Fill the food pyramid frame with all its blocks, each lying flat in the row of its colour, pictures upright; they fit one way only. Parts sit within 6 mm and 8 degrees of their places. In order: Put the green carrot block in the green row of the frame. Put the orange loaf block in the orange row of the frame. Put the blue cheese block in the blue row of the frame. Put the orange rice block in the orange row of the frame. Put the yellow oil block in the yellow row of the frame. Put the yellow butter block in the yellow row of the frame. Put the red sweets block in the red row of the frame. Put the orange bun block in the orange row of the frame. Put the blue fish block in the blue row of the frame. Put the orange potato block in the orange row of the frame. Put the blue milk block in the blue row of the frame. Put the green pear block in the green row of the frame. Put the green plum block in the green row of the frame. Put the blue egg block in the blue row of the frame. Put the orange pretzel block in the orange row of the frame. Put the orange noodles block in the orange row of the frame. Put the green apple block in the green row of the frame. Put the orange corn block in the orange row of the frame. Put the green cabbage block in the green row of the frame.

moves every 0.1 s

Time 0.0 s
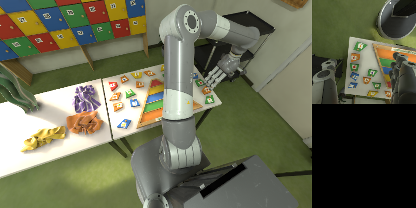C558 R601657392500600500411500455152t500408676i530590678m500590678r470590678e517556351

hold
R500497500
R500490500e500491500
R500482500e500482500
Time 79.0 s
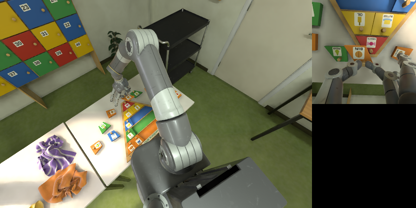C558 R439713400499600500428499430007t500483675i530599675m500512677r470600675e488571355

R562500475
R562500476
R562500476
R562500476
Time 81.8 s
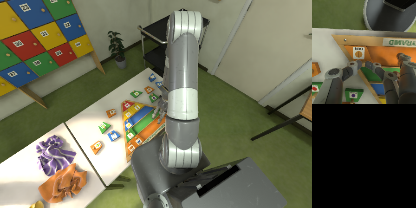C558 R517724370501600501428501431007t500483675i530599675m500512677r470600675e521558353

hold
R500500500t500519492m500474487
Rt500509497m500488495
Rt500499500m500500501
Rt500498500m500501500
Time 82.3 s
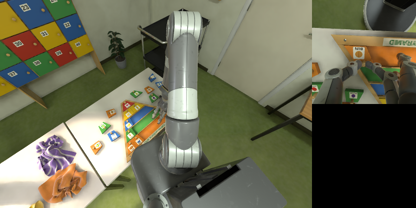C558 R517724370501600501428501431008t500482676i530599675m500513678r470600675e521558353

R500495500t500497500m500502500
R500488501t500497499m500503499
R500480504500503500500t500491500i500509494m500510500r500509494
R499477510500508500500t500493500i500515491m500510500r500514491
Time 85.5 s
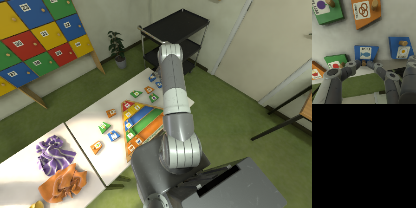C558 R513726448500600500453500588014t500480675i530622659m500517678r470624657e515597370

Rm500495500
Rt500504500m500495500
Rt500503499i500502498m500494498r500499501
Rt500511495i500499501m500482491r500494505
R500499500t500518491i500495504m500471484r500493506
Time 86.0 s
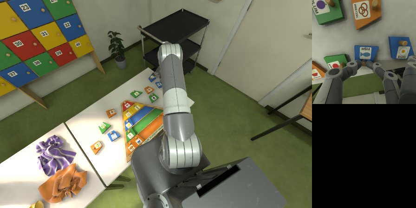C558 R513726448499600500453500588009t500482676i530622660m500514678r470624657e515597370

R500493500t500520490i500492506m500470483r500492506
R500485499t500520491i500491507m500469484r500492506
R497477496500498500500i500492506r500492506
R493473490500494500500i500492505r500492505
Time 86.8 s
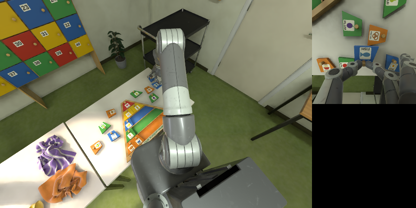C558 R503713434499600501429499570007t500483675i530606672m500513677r470604672e511575363

R467500450499470500500i500500499r500493503
R467500451500471500500i500501499r500496502
R467500451500471500500i500498501r500497501
R467500451499470500500i500495503r500497501
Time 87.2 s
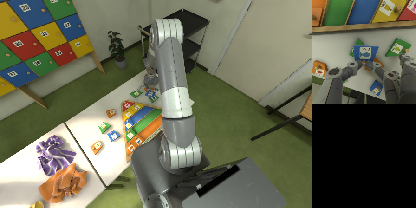C558 R489713412499600501405499531007t500484675i530603673m500513677r470597675e507564356

R467499451499470500500
R467499451499471500500
R467500451499471500500
R467500451499471500500
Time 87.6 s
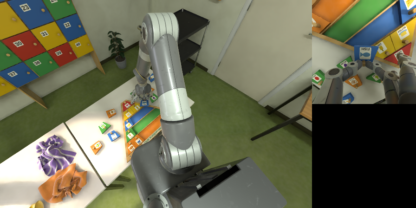C558 R474713391499600500401499486007t500484675i530599675m500513677r470594676e501557350

R467500451499470500500
R468500451499471500500
R470501455500473500500
R473504461500476500500
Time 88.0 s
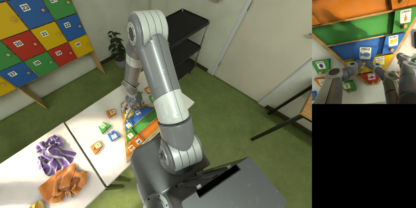C558 R460713369499600500417499444007t500484675i530599675m500513677r470594676e491554343

R482510473499484500500
R491515486499492501500
R497515495
R499512499
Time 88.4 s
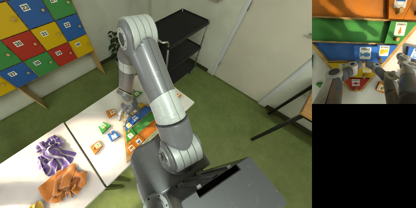C558 R455719361499600499427498432007t500484675i530599675m500513677r470594676e485557343

R500507500
hold
R501499500500500500500
hold
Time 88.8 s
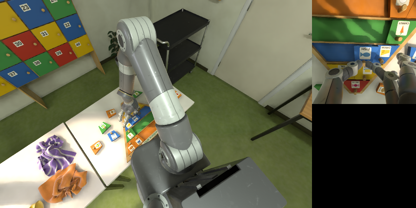C558 R455720361499600499427498432007t500484675i530599675m500513677r470594676e484558344

hold
hold
R500501500500500499500
R500502500
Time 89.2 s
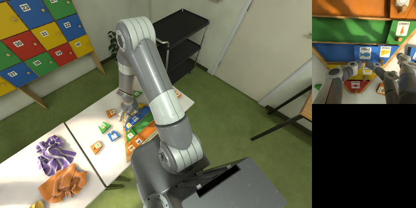C558 R455721361499600499427499432007t500484675i530599675m500513677r470594676e484558344

R500503500501500499500
R501504500
R501505500
R500505500
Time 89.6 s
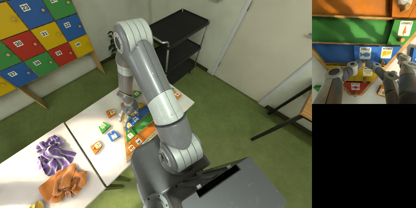C558 R455723362500600500427500432007t500484675i530599675m500513677r470594676e482559344

R500505500
R499505499
R499504499
hold
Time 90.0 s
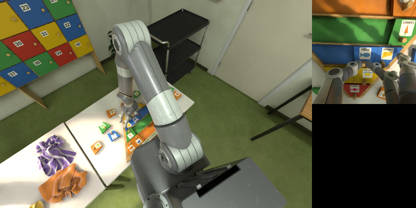C558 R455724361501600499427500432006t500484675i530599675m500512677r470594676e480561344

hold
hold
Rt500515494
hold
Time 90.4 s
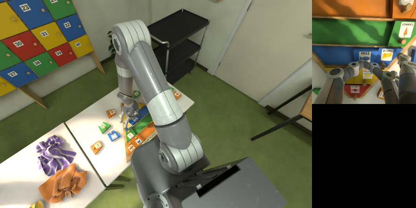C558 R456724361501600499427500432000t500488673i530599675m500505675r470594676e480561344

hold
Rt500516493m500476487
hold
Rm500476486
Rt500494503i500513492m500504503r500516491
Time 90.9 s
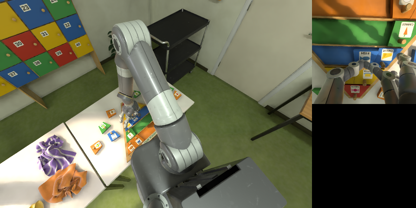C558 R456724361501600499427500432000t500488673i530599675m500506675r470594676e480561344

Rt500498501i500525482m500499500r500530481
Rt500507497i500517488m500487494r500522487
Rt500517492i500502499m500474485r500504498
Rt500519491i500492506m500472484r500492506
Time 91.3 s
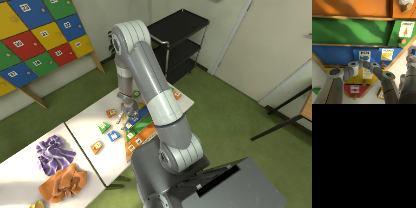C558 R456724361501600499427500432000t500488674i530616664m500504675r470616664e480561344

hold
R497499503501500500500i500492505r500492505
R497497502502500500500i500492505r500492505
R497496501503500500500i500492505r500492505
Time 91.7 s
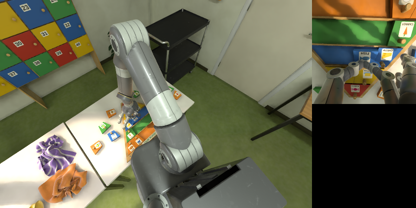C558 R456723361501600501427502432000t500488674i530606671m500505675r470606671e479560343

Rt500499501i500517487m500499500r500517487
R498501501t500507498i500514490m500488495r500514490
R499503500t500515493i500505497m500477487r500505497
R499505500t500517492i500492505m500473484r500492505
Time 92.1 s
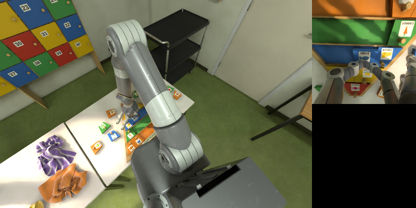C558 R455723361501600502427503432000t500487674i530616664m500505676r470616664e477560341

R498506500t500503499i500505496m500494498r500505496
R500500500500500500500t500510496i500502498m500483492r500502498
R499498502t500517492i500496503m500473484r500496503
Ri500492506r500492506
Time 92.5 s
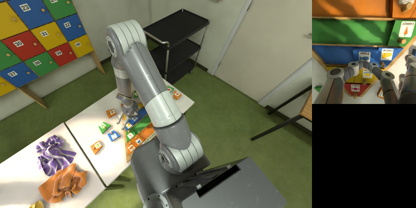C558 R456723360502600502426503432000t500487674i530613666m500505676r470613666e477560341

Rt500518492i500492505r500492505
Ri500492505r500492505
Ri500492505r500492505
Ri500492504m500473484r500492504
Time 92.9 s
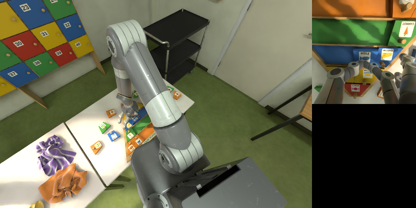C558 R456723361502600502427503432000t500488674i530604672m500505676r470604672e477560341

R498497501t500513494i500498501m500479488r500498501
R498491501t500500499i500511493m500498497r500511493
R498484502500499500500t500488501i500520487m500516501r500520487
R498480503498499498500t500485502i500519487m500520502r500519487
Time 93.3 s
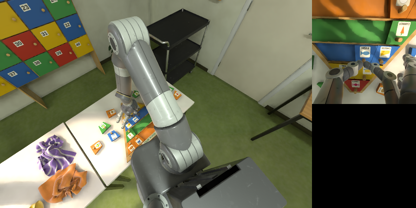C558 R455718361502600502427503432006t500483674i530615665m500512676r470615665e479557340

R496482506494499496500i500513490r500513490
R493487509491499494500
R493495509491499495500i500503497
R495503505494499496500
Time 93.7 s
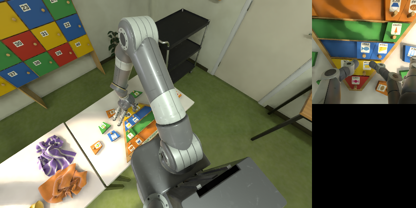C558 R453714364509599491428500430029t500473676i530624657m500525678r470624657e486558344

R498508502497500498500m500501500
R499507500
R500504500
hold
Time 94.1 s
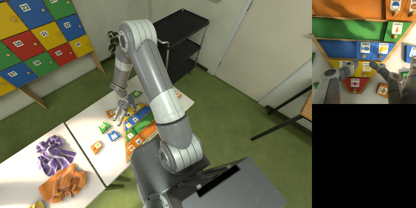C558 R452717364510599489428500430030t500473676i530624657m500525678r470624657e484561347

hold
R500498500
R500496500
R501494500
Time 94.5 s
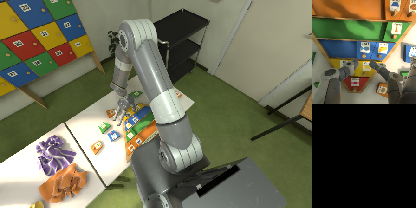C558 R452715364510599489428500430030t500473676i530624657m500525678r470624657e485560346

R502493499501500502500
R504493496504500505500
R506495494505500507500
R506498494506500507500
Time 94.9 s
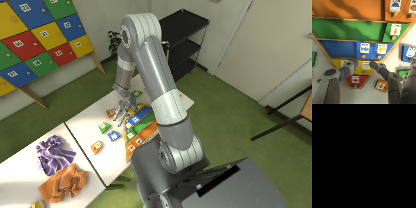C558 R454713363503600495428498430030t500473676i530625657m500526678r470624657e488556344

R506502495506500507500
R504505496504500506500
R503508497
R501509499
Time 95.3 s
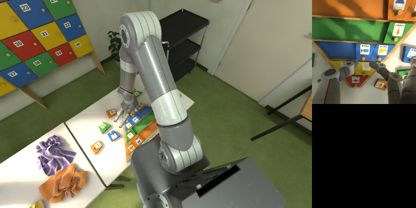C558 R455716361496600500428497430030t500473676i530625657m500526678r470624657e488554342

R499508500
R500504500
hold
hold
hold
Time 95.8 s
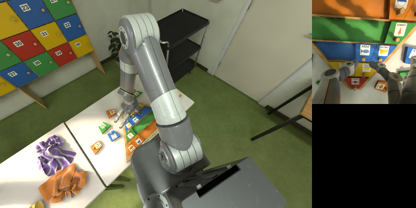C558 R455717361496600500428497430030t500473676i530625657m500526678r470624657e486555343

R499505500t500506500m500495500
R500510500500500499500
R500514500
R499514500500500499500t500506500m500495500
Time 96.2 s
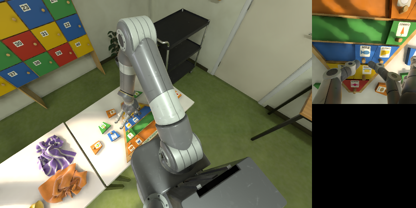C558 R455721361497600500429498430021t500478676i530625657m500521678r470624657e484558344

R500511500t500506500m500495500
R500507500t500506500m500495500
Rt500506500m500495500
Rt500500499m500495500
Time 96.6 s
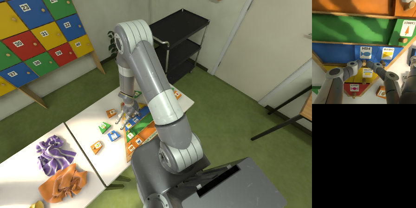C558 R455724361498600500428498430011t500482676i530625657m500517678r470624657e482561345

Rt500504498i500499501m500494498
Rt500513494i500495505m500483492r500496504
Rt500521490i500493506m500473485r500493506
Rt500523490i500493506m500470484r500493506
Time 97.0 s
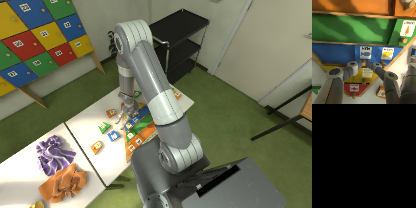C558 R455724361498600500428498430007t500484675i530621660m500514677r470621660e481561345

R500499500t500522490i500492506r500492506
R500494500i500492506r500492506
R500488499i500492506r500492506
R500483499i500492505r500492505
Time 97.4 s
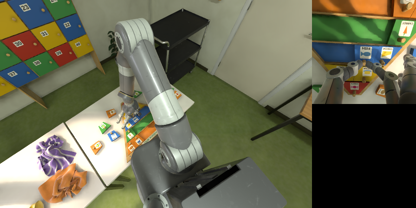C558 R455722361498600500429498430006t500484675i530612667m500514677r470612667e483559344

R500482500499501499500i500492505r500492505
hold
R500500501i500493504r500494503
R500507501
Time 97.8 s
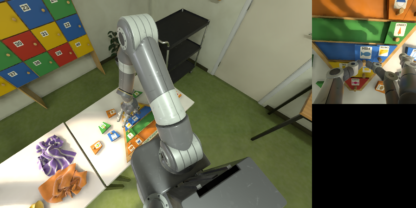C558 R455718361499600499428499431006t500485675i530603673m500514677r470604672e485556343

R500510500r500495502
R500507500i500497501r500495502
Rr500495502
hold
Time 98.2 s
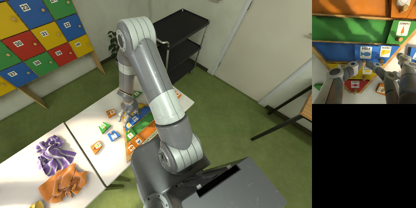C558 R455720362499600499428498431006t500485675i530598675m500514677r470596675e484558344

R500500499i500497501m500470484r500497501
hold
R501501500500500499500
R501501501
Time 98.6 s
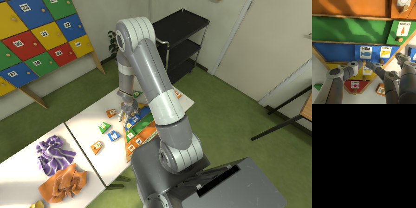C558 R455721362499600499428499431006t500485675i530596676m500514677r470594676e483558344

R500503501501500499500
R501504501
R500505500
R500505500
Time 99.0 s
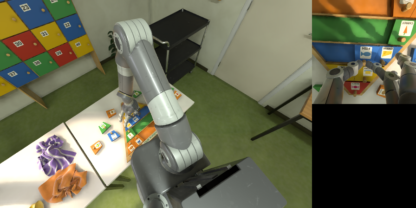C558 R455723362500600500428500431006t500485675i530596676m500514677r470594676e481560344

R500505500
R499505499
hold
R500501500
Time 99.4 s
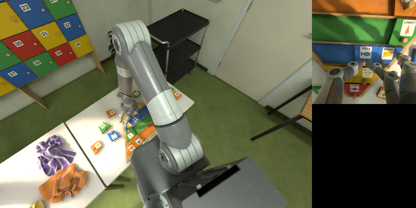C558 R455724362500600500428500431006t500485675i530596676m500514677r470594676e480561344

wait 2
Rt500518492m500474487
R500501500t500507497m500489495
Rt500499500m500501500
R500500500t500498500m500502500
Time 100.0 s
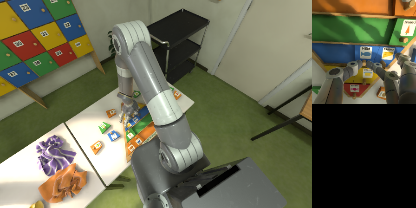C558 R455725362500600500428500431009t500483675i530596676m500516677r470594676e480561344

R500495500t500497500m500503500
R499488500500499500500t500496500m500503500
R496480501500496500500t500490500i500512494m500509500r500513494
R490477501500492500500i500517491r500520489
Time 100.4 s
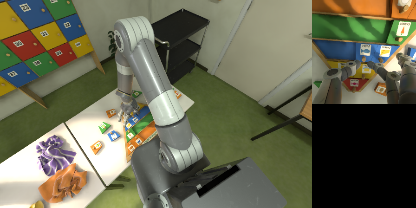C558 R453718362500600500431500428022t500477676i530601673m500522678r470601673e483558343

R474480503500481500500i500517490r500517490
R459485506500470500500i500516489r500516489
R449492509500462499500i500513490r500512491
R444498509500458500500i500509492r500510493
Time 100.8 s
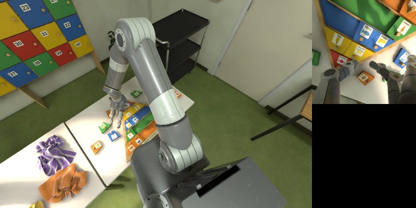C558 R435713365500600500473500404030t500472676i530621660m500526678r470620661e483558344

R443500509500457500500i500505496
R444500509500458500500r500503497
R447501508500461501500
R454504507501465501500r500501499
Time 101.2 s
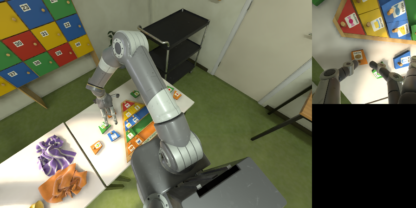C558 R414713368500600500528500404031t500472676i530625657m500526678r470624657e477570349

R469509506501476501500
R483513503500488501500
R494513501
R499511500501499501500
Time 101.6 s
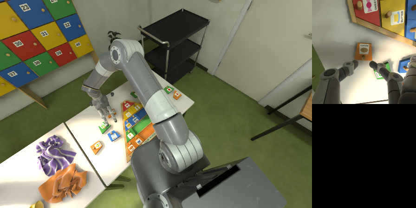C558 R404718369500600500550500413031t500472676i530624657m500526678r470625657e472579351

R500506500
hold
hold
hold
R502505501t500504500m500496500
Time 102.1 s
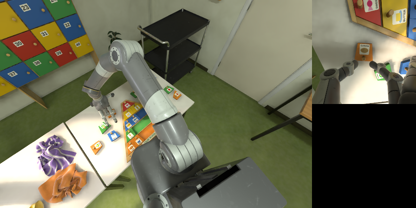C558 R404719370499600501550501413031t500472676i530624657m500526678r470625657e472580351

R502510501
R502514501t500504500
R501514501t500504500m500496500
R500511500t500504500m500496500
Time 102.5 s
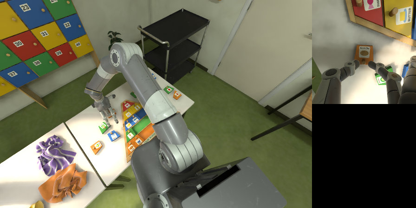C558 R405725370500600501550501413022t500476676i530624657m500522678r470625657e471583352

R500506500t500504500m500496500
R500503500t500504500m500496500
Rt500504500m500496500
Rt500504500m500496500
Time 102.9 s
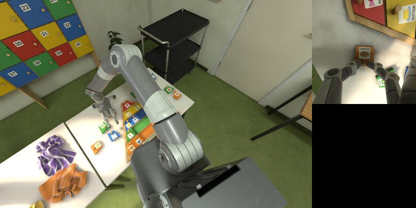C558 R405727370499600501550501413013t500481676i530624657m500517678r470625657e470585352

Rt500504500m500496500
Rt500502499m500496498
Rt500510496i500497503m500484493r500494505
R501499500t500517492i500493506m500473486r500493506
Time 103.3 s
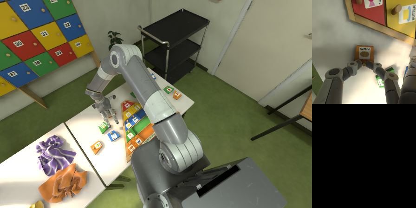C558 R405727370499600501550501413008t500483675i530623659m500514677r470622659e470585352

R501493500t500520490i500493506m500470484r500493506
R501485499t500520491i500492506m500470485r500492506
R504477497500502500500i500492506r500492506
R510473494500506500500i500492506r500492506
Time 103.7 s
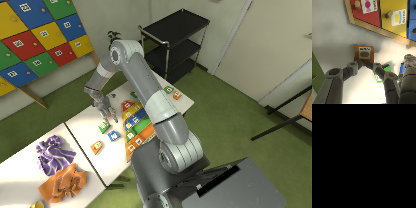C558 R407719369499600501548501412007t500484675i530613666m500514677r470613666e472580351

R524475487499513500500i500492505r500492505
R537482479499520499500i500493505r500492505
R546491473499525499500i500495503r500492505
R551497470499528500500i500495503r500492505
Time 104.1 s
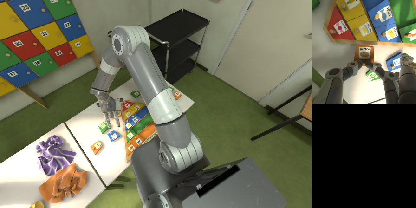C558 R423713359499600500517501402007t500484675i530605672m500514677r470603672e479565346

R553500470499529500500i500499500r500494503
R553500470499529499500i500498501r500497501
R552500470499529499500
R552500469499529499500i500496502r500497501
